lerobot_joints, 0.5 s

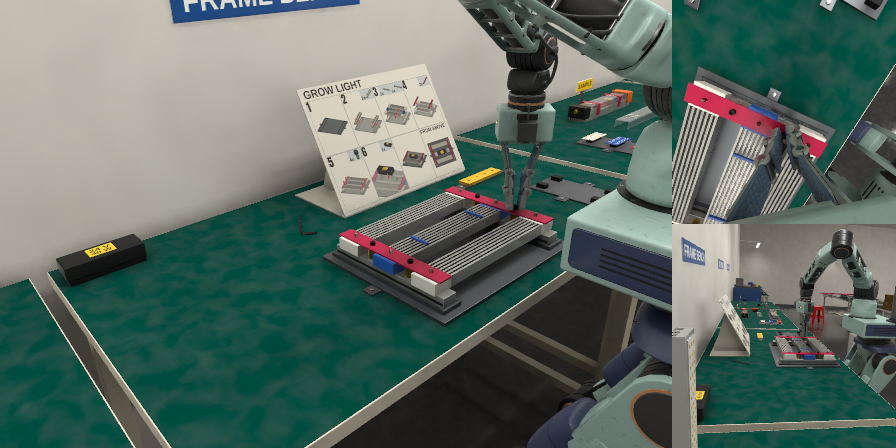R joints -47 58 -78 138 74 60 147, 330 -92 879, -1 2 -100, -76 -65 0, 8. Torso joints 371. Base. Camera -203 784 1302, 71 -56 -43, -64 -77 -5
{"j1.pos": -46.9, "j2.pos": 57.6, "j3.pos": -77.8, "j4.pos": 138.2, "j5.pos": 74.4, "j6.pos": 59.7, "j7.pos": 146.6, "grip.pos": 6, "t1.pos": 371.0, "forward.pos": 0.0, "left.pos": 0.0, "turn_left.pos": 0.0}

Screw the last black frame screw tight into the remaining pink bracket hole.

{"j1.pos": -47.3, "j2.pos": 57.8, "j3.pos": -77.8, "j4.pos": 138.3, "j5.pos": 75.0, "j6.pos": 59.4, "j7.pos": 147.8, "grip.pos": 13, "t1.pos": 370.8, "forward.pos": -0.2, "left.pos": 0.2, "turn_left.pos": 0.0}
